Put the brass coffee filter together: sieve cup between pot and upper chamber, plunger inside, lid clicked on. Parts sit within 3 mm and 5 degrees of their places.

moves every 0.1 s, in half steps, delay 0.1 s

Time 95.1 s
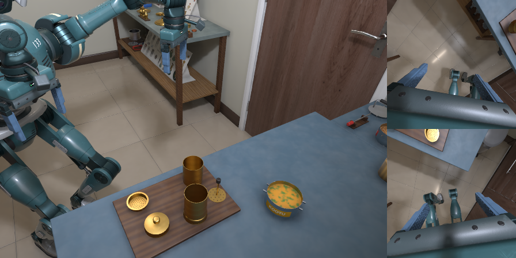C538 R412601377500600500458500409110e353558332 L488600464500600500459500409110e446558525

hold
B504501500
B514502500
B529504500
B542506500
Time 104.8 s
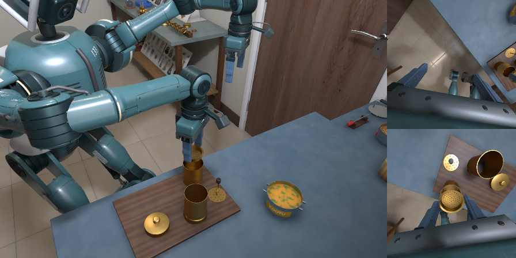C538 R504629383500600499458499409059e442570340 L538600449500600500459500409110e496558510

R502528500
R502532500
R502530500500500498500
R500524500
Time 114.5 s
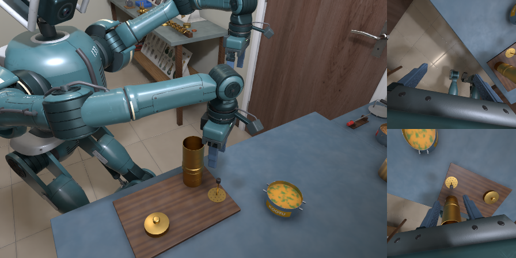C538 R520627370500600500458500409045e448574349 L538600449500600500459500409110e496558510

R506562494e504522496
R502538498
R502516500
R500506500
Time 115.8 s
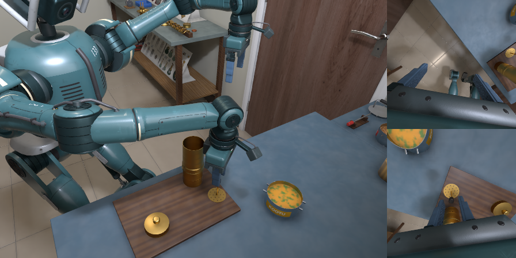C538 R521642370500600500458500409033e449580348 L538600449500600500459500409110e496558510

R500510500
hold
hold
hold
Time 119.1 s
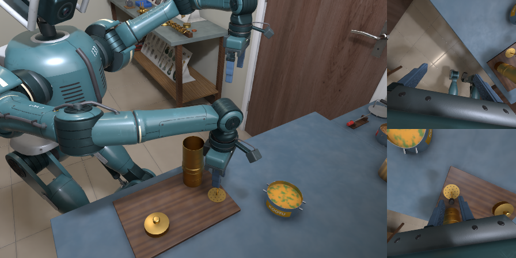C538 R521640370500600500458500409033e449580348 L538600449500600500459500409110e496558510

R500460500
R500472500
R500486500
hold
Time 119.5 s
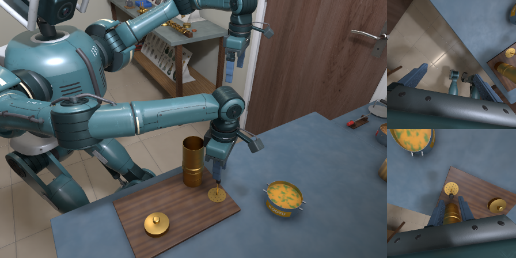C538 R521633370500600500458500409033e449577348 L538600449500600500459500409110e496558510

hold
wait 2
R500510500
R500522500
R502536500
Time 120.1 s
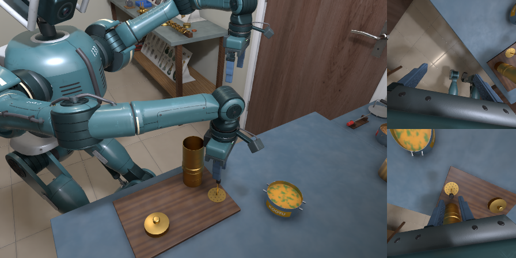C538 R521636370500600500458500409033e449578348 L538600449500600500459500409110e496558510

R502542500
R500538500
R500528500
R500514500
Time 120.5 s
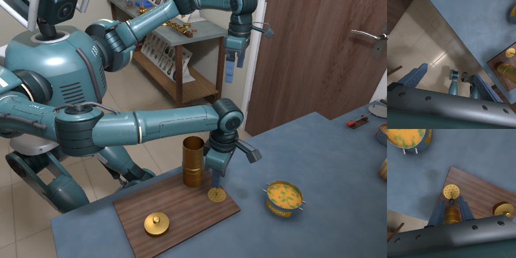C538 R521643370500600500458500409033e449581348 L538600449500600500459500409110e496558510

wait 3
R500500500
hold
hold
R500492500
R500480500
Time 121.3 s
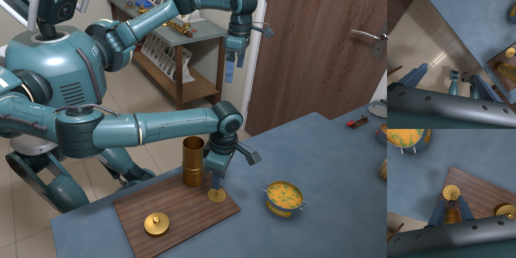C538 R521643370500600500458500409033e449582348 L538600449500600500459500409110e496558510

R500464500
R500456500
R500460500
R500472500
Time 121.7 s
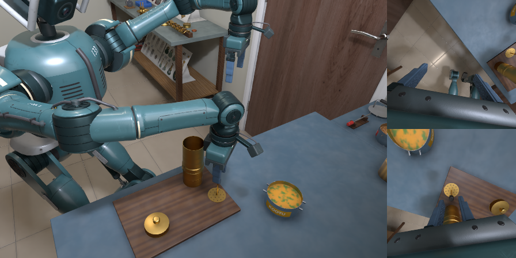C538 R521635370500600500458500409033e449578348 L538600450500600500459500409110e496558510

R500486500
hold
hold
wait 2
R500510500
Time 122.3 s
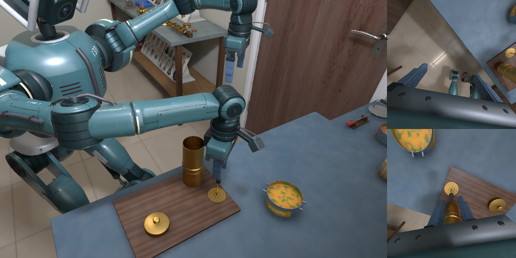C538 R521633370500600500458500409033e449577348 L538600449500600500459500409110e496558510

R500522500
R500536500
R500544500e504514500
R500540500
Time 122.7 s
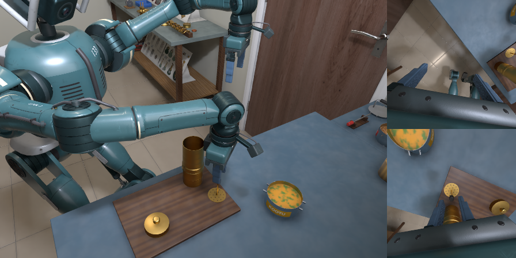C538 R521640370500600500458500409033e449580348 L538600449500600500459500409110e496558510

R500526500
R500514500
hold
hold
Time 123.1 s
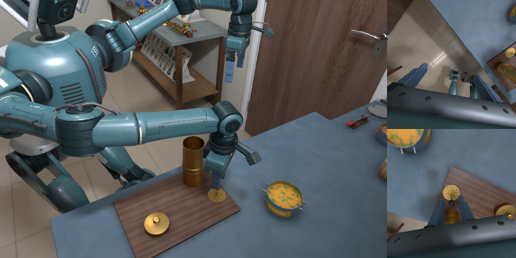C538 R521644370500600500458500409033e449581348 L538600449500600500459500409110e496558510

hold
hold
R500500500500500500467
hold
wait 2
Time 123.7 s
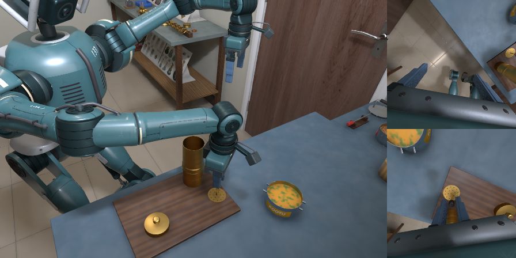C538 R521644370500600500458500409013e449581348 L538600449500600500459500409110e496558510

hold
hold
R500494500
R500482500
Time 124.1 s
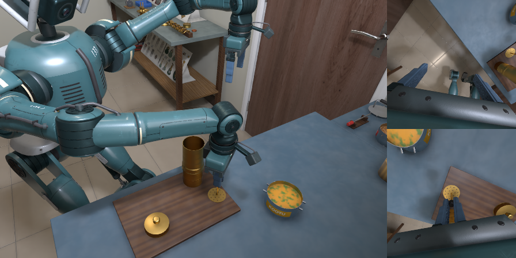C538 R521644370500600500458500409011e449581348 L538600449500600500459500409110e496558510

R500460500
R500436502
R498416502
R494404504
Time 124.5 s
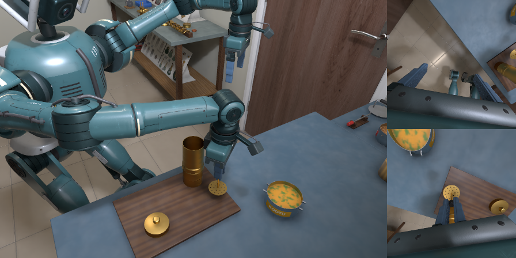C538 R521631370500600500458500409011e449575349 L538600449500600500459500409110e496558510

R492396506
R490396510
R483398513
R475400519
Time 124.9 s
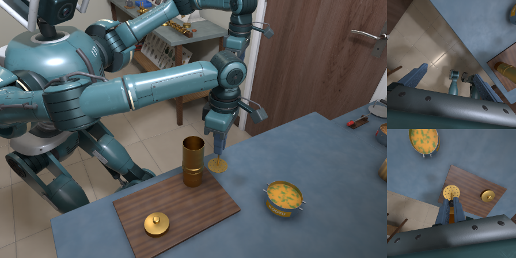C538 R519610372500600500458500409011e447566352 L538600449500600500459500409110e496558510

R467414525
R459440530
R453472534e473470481
R450502538
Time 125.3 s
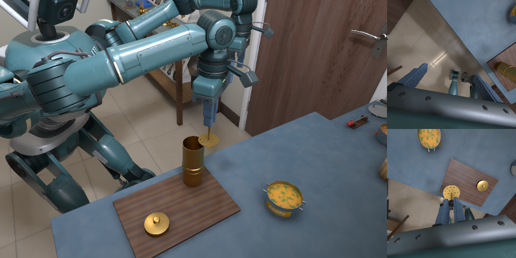C538 R511596378501600499458500409011e442558350 L538600449500600500459500409110e496558510

R456520534
R471522523
R485516511
R494508506
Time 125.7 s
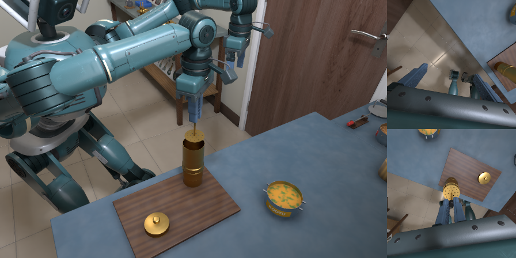C538 R504600383500600500458500409011e439557346 L538600449500600500459500409110e496558510

hold
hold
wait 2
R502512498
R502524498
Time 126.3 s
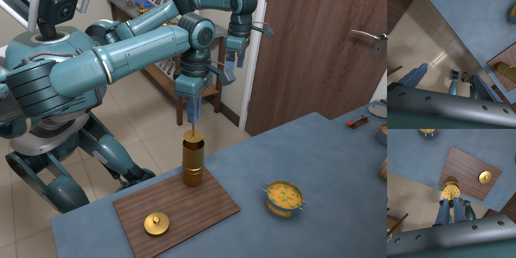C538 R504600383500600500458500409011e439558346 L538600449500600500459500409110e496558510

R502544498502498500500
R500558500
R500564500
R500564500
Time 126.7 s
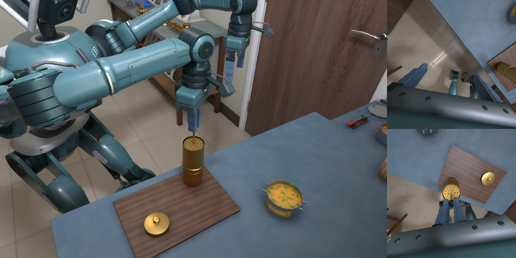C538 R504611383500600501459501409011e440563343 L538600449500600500459500409110e496558510

R500560500
R502554498e502516492
R502540500
R500524502
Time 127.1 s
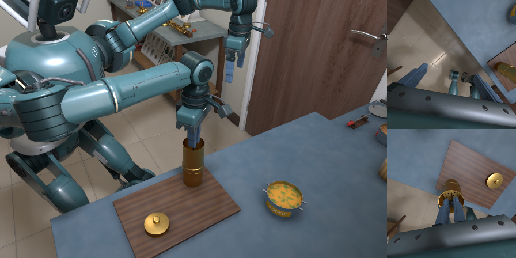C538 R504623383500600501459501409011e441567341 L538600449500600500459500409110e496558510

R500512500
hold
R500500500
hold
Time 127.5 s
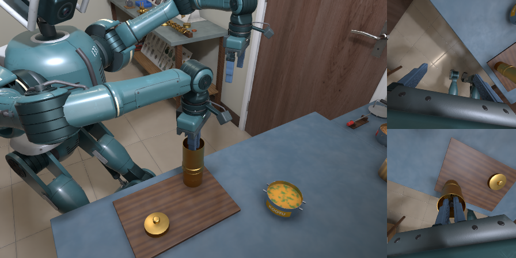C538 R504625383500600501459501409011e441567341 L538600449500600500459500409110e496558510

hold
hold
R500500500500502500510
hold
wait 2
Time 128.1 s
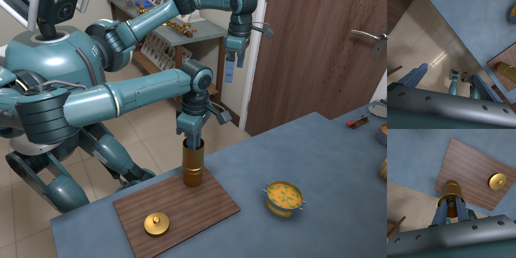C538 R504625383500600501458501409021e441567341 L538600449500600500459500409110e496558510

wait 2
R500488500
R500474500
R498452498
R496438496
R489444484
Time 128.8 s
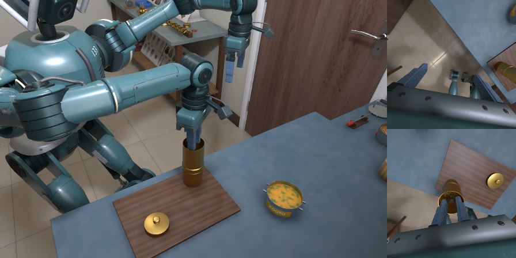C538 R504618383500600501458501409021e440564342 L538600449500600500459500409110e496558510

R481462469
R470492449
R461518434500500500515
R455542426e449516440
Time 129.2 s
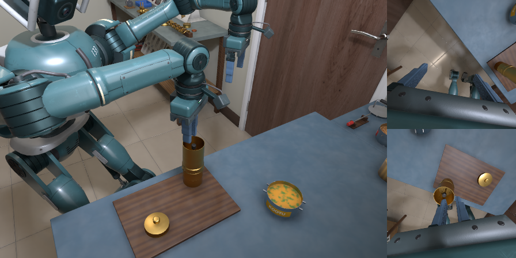C538 R499612375500600501458501409021e433563334 L538600450500600500459500409110e496558510

R455556426498500500500
R457566430
R461570432
R463572436
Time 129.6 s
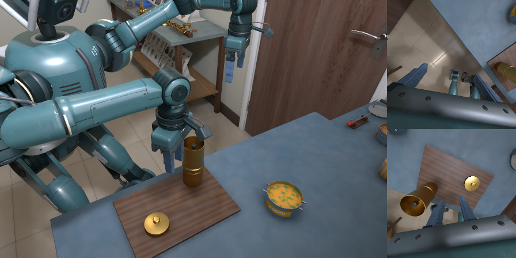C538 R490624360501600500458500409036e422569322 L538600450500600500459500409110e496558510

R463574438
R466572447
R474566457e469524479
R483548473
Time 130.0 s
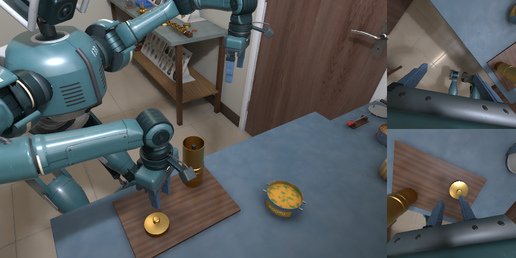C538 R483640347500600500458500409036e414576315 L538600449500600500459500409110e496558510

R491530484498500500500
R496516494
hold
hold
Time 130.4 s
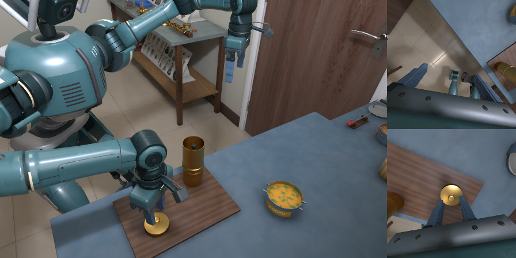C538 R481645344500600499458500409036e412578314 L538600449500600500459500409110e496558510

hold
hold
R500506500
R500516500
R500528500
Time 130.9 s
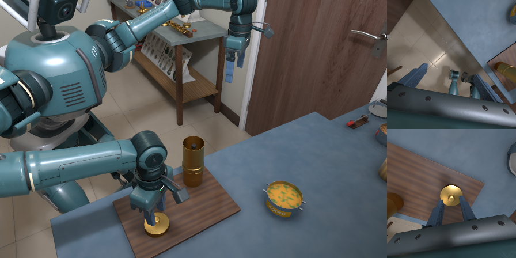C538 R481647344500600499458499409036e413578314 L538600449500600500459500409110e496558510

R500534502
R500530500
R500522500
R500510500
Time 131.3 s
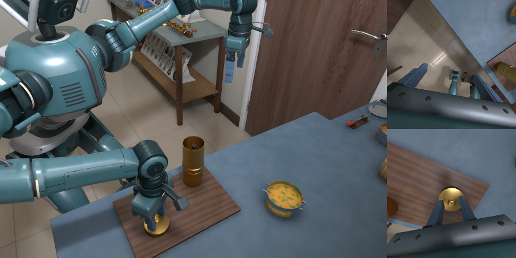C538 R481653344500600499458500409036e414581314 L538600449500600500459500409110e496558510

hold
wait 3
R500500500500500500464
hold
hold
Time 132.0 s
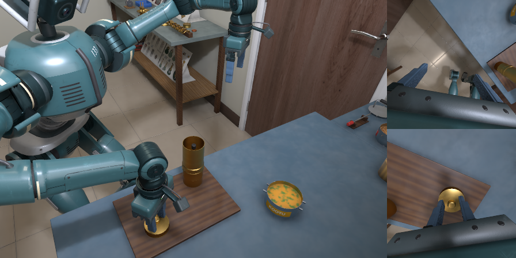C538 R481653345500600499458500409026e414581314 L538600449500600500459500409110e496558510

hold
hold
hold
R500494500
R500482500
